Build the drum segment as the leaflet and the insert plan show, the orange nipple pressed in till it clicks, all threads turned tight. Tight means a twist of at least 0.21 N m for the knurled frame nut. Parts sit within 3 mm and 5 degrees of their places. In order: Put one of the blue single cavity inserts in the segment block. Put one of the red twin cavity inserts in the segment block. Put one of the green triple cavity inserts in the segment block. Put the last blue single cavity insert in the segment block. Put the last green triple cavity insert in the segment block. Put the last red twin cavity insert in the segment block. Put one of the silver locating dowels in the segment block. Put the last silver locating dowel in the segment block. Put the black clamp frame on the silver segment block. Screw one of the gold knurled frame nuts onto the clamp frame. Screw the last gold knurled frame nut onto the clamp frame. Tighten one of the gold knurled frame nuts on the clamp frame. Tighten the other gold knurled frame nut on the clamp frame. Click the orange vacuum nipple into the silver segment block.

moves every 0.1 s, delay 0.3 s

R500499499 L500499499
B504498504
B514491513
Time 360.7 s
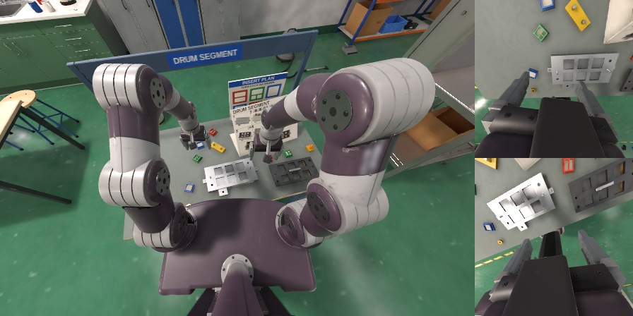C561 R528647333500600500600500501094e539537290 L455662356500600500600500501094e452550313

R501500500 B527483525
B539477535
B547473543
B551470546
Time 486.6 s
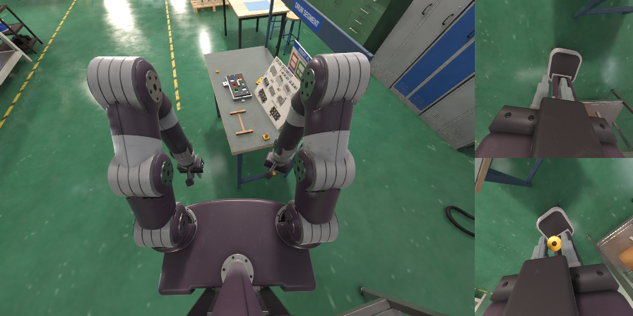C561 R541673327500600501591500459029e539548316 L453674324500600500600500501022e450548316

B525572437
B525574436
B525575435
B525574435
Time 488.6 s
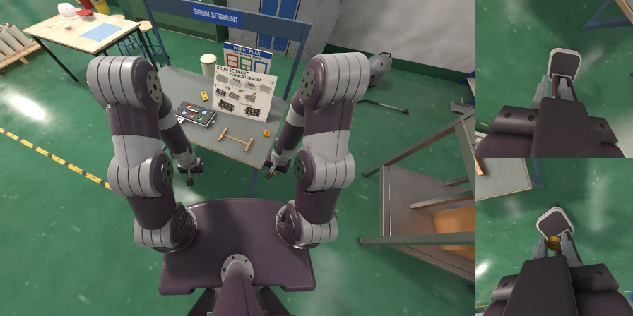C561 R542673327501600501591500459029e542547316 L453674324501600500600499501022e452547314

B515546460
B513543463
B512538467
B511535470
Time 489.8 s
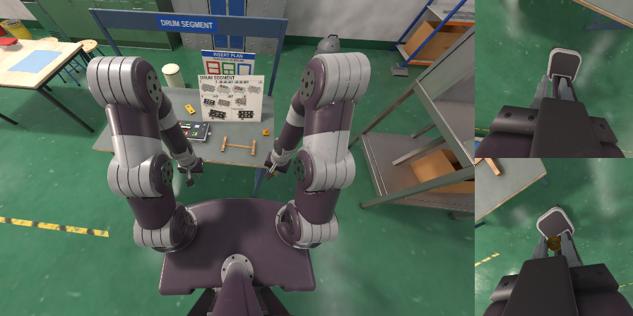C561 R542673327501600501591500459029e542547316 L453674324501600500600499501022e452547314

B511515500
B520527500
B528537500
B533545500
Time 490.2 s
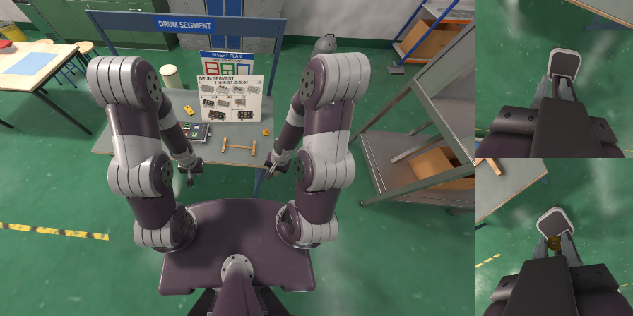C561 R540673328500600501591501459029e539547317 L452673325500600501600500501022e449547315

B536549500
B536549499
B532543499
B527535500
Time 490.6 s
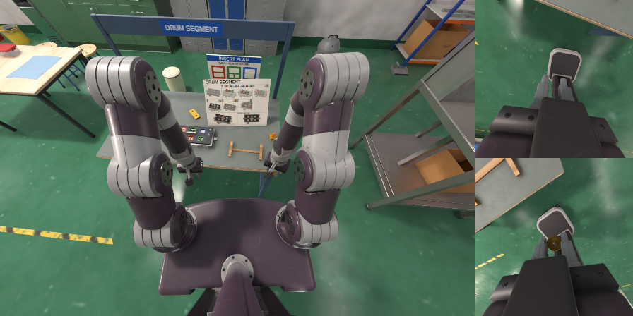C561 R541673327501600501591500459029e541547315 L452674324501600500600499501022e452547314

B518524500
B509512500
hold
hold
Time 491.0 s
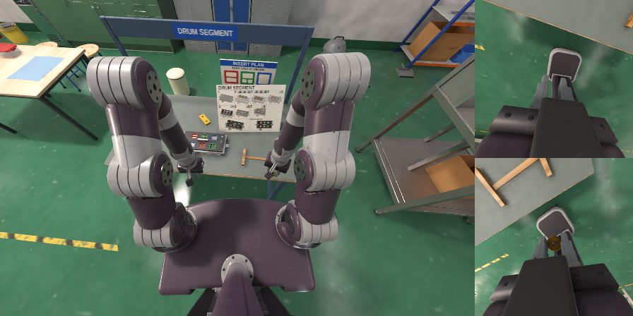C561 R542673326501600501591499459029e543547314 L454674323501600500600499501022e454547312

hold
hold
hold
R498499500500500500500 B502502499
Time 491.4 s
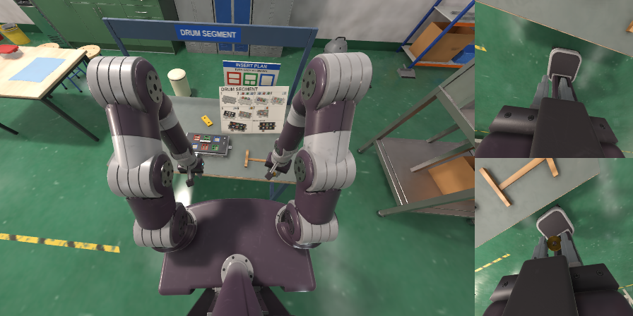C561 R541673327500600501591500458029e541547316 L453674324500600500600500500022e451547314

B510508494
B522516487
B534525480
B543531475
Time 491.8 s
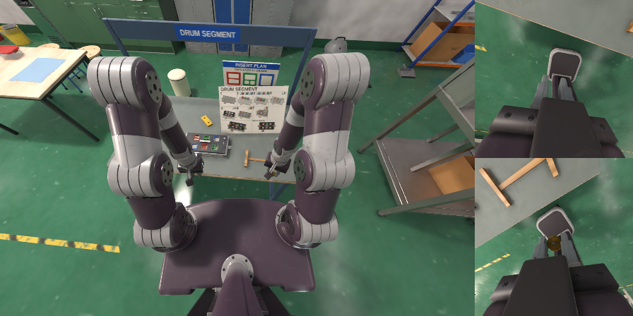C561 R541673327500600501591500459029e541547317 L452674325500600500600500501022e451547315

B547533472
B546532473
B539529477
B529522483
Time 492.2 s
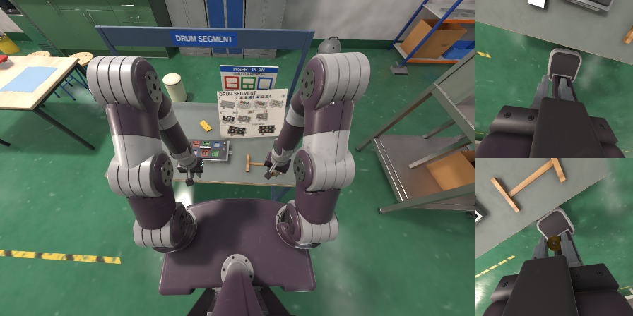C561 R541673327500600501591500459029e540547319 L452674325500600500600500501022e450548318

B516512490
hold
hold
hold
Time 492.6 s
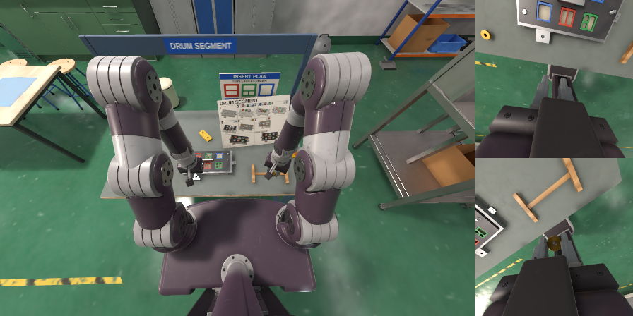C561 R542673325501600501591500459029e543547313 L453674323501600500600499501022e453547312

hold
hold
hold
hold
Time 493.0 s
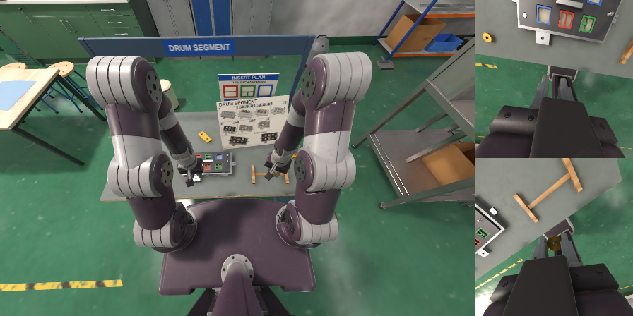C561 R541673327500600501591500459029e541547317 L452673324500600500600500501022e451547315

hold
hold
hold
hold
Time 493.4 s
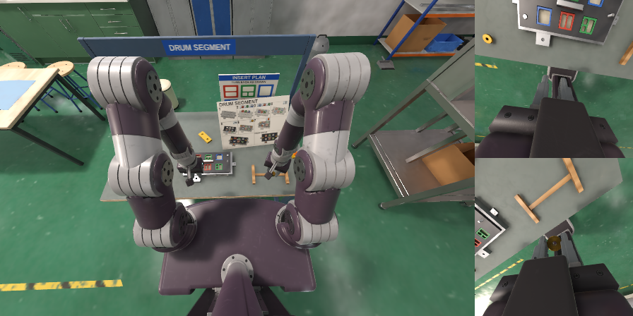C561 R541673327500600501591500459029e542547315 L453674324501600500600499501022e452547313

hold
Le500501495
Le500501491
Le500502487
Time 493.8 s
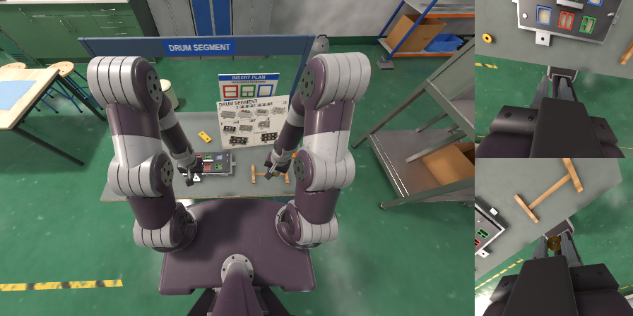C561 R541673327500600501591500459029e541547316 L453674324500600500600500501022e452547314

L500499499e500502488
Le500502488
Le500502488
Le500502488
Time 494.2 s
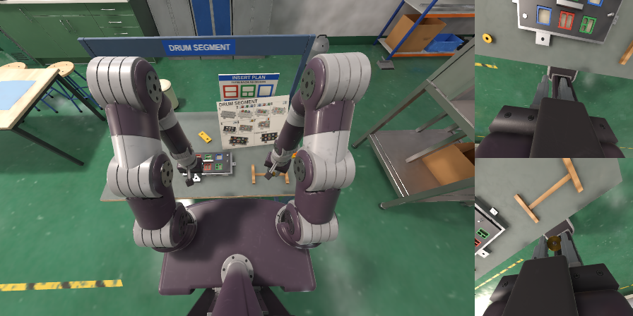C561 R541673327500600501591500459029e541547316 L453674324501600500600499501022e452547314

Le500502487
R498500500e500500501 L496500499500497500528e498515448
R494502503501501499500e499501502 L490504500500492500500e494518450
R487506508503503498500 L476513497500484501500
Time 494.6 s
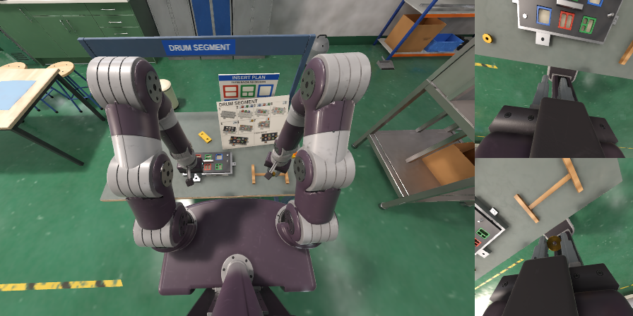C561 R541673327500600501591500459029e541547315 L453674324501600500600499501022e452547313

R479510513505504498500 L461522497500474502500
R470515518507506497500 L454525500499467501500
R461521524509508496500 L450526502499463500500
R456525527509509495500 L447529502500461500500
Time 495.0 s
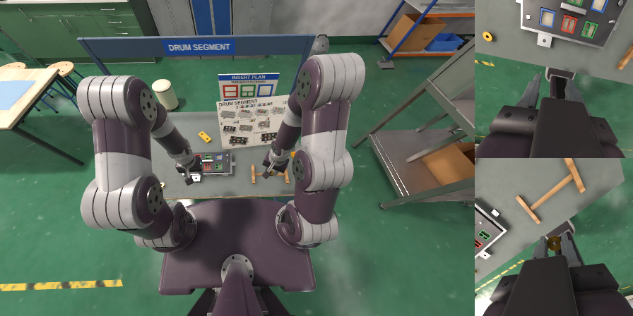C561 R536675331502600503590500456029e537550316 L445678325501600501598499521050e446554304

R454525528510510495500 L446529502500459501500
R455525528510510495500 L447529501500460501500
R454525529510509495500 L446529500500459501500
R455525528509509494500 L447529500500460501500
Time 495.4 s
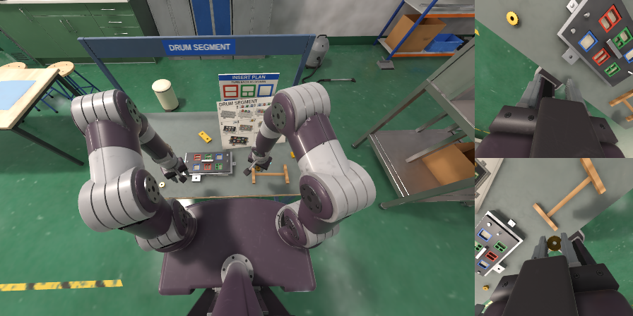C561 R522684341510599513585499447029e524565310 L427688327501600500578499563050e431564310

R455525528509509494500 L449528500499461501500
R458524526508509494500 L456527500499466501500
R464521522507508495500 L467525500500474502500
R474517516505506497500 L481523499500484502500
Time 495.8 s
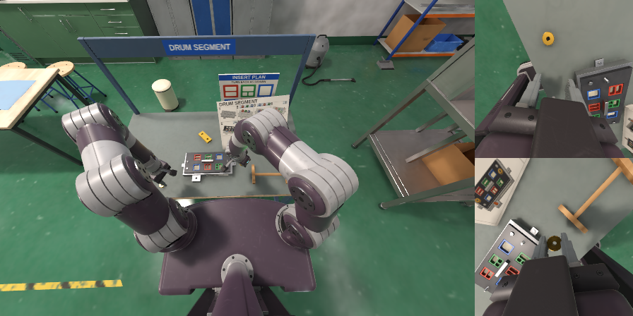C561 R504694354522595524576499435029e510583312 L405700329501600500531499595050e414577312

R484512510504503498500 L493520498500492501500
R491507505502502499500 L500515498
R497503501 L501508498
R500500499500500500500 L501502499
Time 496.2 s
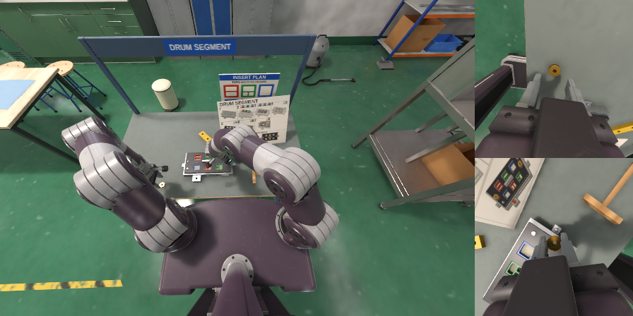C561 R490702363531591529569500428029e501597314 L393710329501600500498500600050e407587313

hold
hold
R502500499
hold
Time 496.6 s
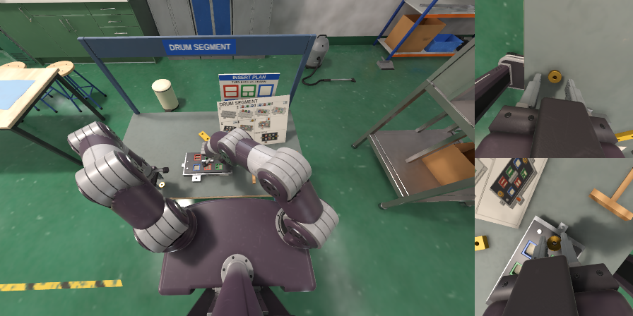C561 R488703364532590530568500427029e499598314 L393714329500600500497500600050e406589313

R502500500
R502500500
hold
hold
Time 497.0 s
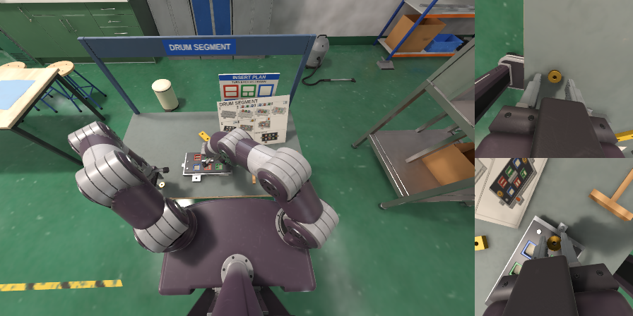C561 R488704364532590530568500427029e499599315 L393714329500600500497500600050e406589313

hold
R500499498
R498499498
R498501499
R500503499
R501504499
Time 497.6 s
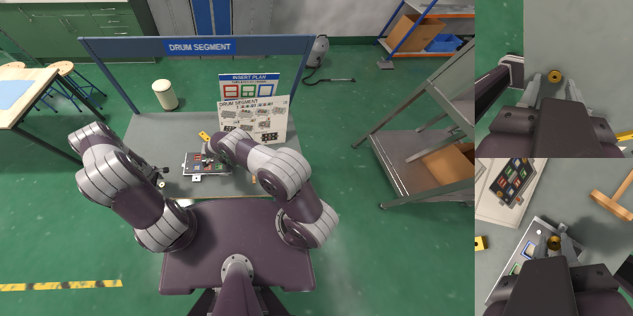C561 R488704364532590530568500427029e499599315 L393714329500600500497500600050e406589313

R501504499
R501499499
hold
hold
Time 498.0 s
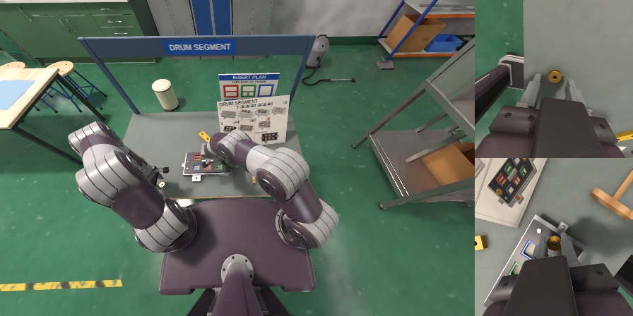C561 R487705365532590530568500427029e498600315 L393714329500600500497500600050e406589314

hold
hold
hold
hold
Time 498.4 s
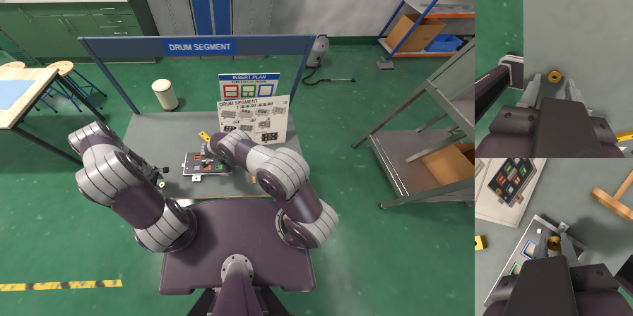C561 R488705364532590530568500427029e499600315 L393714329500600500497500600050e406589313

R500500500
hold
R500500499
R500500498
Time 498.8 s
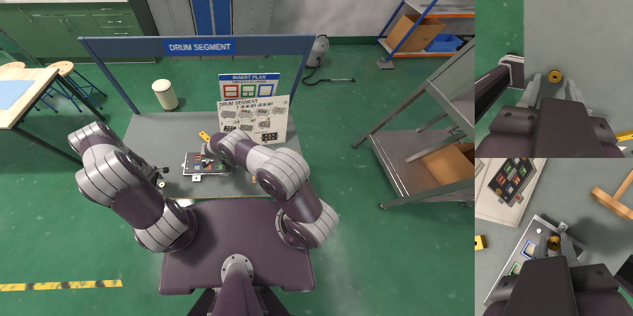C561 R487705365532590530568500427029e499600315 L393714329500600500497500600050e406589313

R501501497
R502500497
R503500498
hold
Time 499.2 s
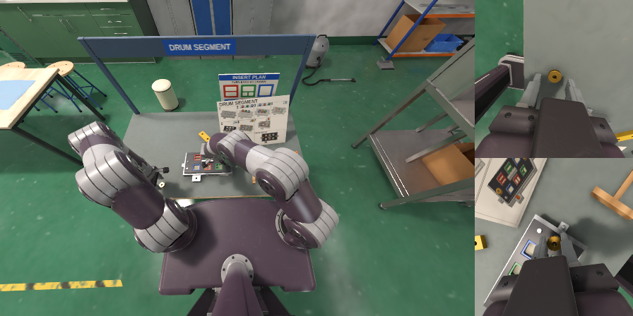C561 R487705364532590530568500427029e498600315 L393714329500600500497500600050e406589313

R503501500
R503501501
R501500501
R500499501
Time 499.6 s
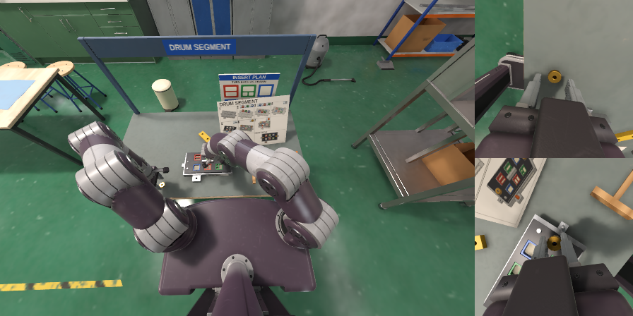C561 R488706364532590530568500427028e499600315 L393714329500600500497500600050e406589313

R499500500
R498500499
R499500498
R499500496
